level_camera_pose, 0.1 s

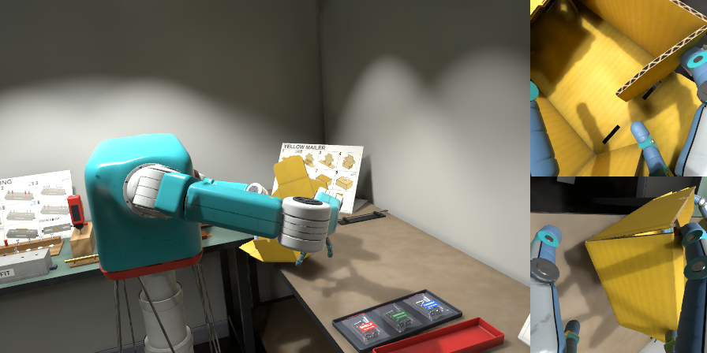R 83 521 1143, -22 77 59, 45 -46 77, 126, tips 0 -73 123, 76 0 121, 0 85 117, -73 0 123. L -6 595 1337, 29 62 -73, -93 -1 -38, 126, tips 0 75 118, 99 0 106, 0 -79 118, -27 0 123. Base. Camera 1461, -2 26 97, 100 8 0
R521630536478577559545454577126t500500500i500500500m500500500r500500500 L499649584529562427407499462126t500500500i500500500m500500500r500500500 B500500500

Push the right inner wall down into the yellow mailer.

R519634534473580553537458583094t500499499i485500505m500449512 L500647581527562426406500465124t500489503m500514507r503500499
